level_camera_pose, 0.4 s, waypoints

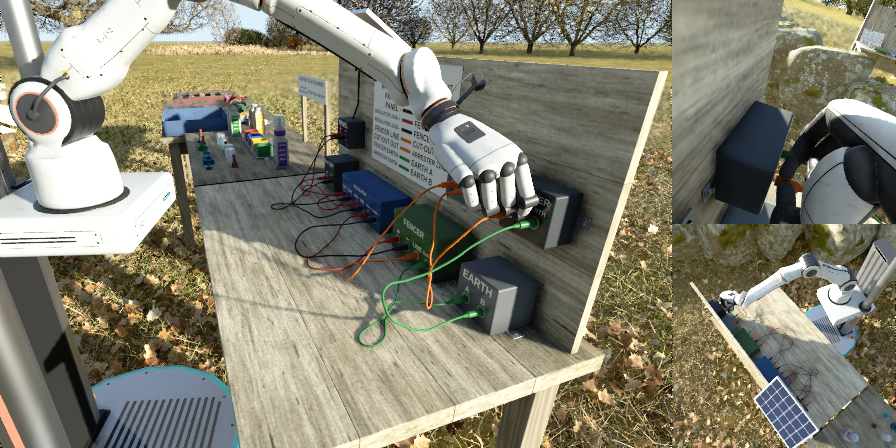R 292 276 633, 37 93 2, 32 -11 -94, 0, tips 21 54 154, 26 79 157, 9 65 88, -14 62 79, -32 60 72. Base. Camera 495, 0 42 91, 100 0 0
R573569408537593502532489406000t500500500i500500500m500500500r500500500l500500500 B500500500

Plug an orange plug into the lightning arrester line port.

R574569409538593502532489406000t506522488i505476483r500500499l501500500
